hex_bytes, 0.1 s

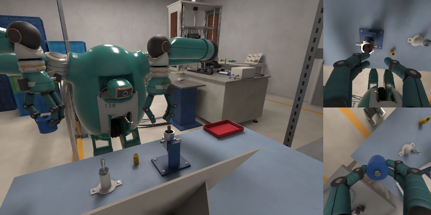R -352 202 477, 0 100 0, 97 0 -22, 39, tips 0 -29 145, 12 27 146, -12 28 146. L -9 232 555, 0 100 0, -89 0 -45, 33, tips 0 25 146, 12 -25 147, -12 -25 147. Base. Camera 424, 0 33 94, 100 1 0

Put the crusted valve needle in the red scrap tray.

800800800800800800CE680080080080080080080080080082E79B7FC800800800BDE800800800800800800800800800800800800
